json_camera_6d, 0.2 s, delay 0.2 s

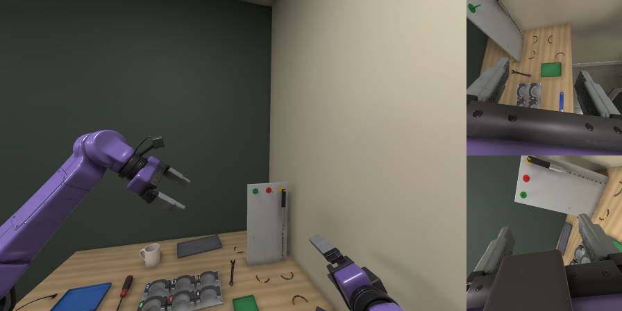R 238 265 399, 0 3 100, 45 89 -2, 94. L -144 108 432, 70 58 41, 12 47 -88, 94. Base. Camera 704, 0 -100 -7
{"right": {"position": [0.238, 0.265, 0.399], "rotation": [0.892, -0.452, 0.012, 0.452, 0.892, -0.023], "gripper": 0.094}, "left": {"position": [-0.144, 0.108, 0.432], "rotation": [0.702, -0.664, -0.256, 0.121, 0.466, -0.876], "gripper": 0.094}, "base": [0.000, 0.000, 0.000]}

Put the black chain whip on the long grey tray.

{"right": {"position": [0.262, 0.268, 0.438], "rotation": [0.570, -0.820, 0.046, 0.820, 0.564, -0.098], "gripper": 0.094}, "left": {"position": [-0.144, 0.108, 0.432], "rotation": [0.702, -0.664, -0.257, 0.121, 0.466, -0.876], "gripper": 0.094}, "base": [0.000, 0.000, 0.000]}
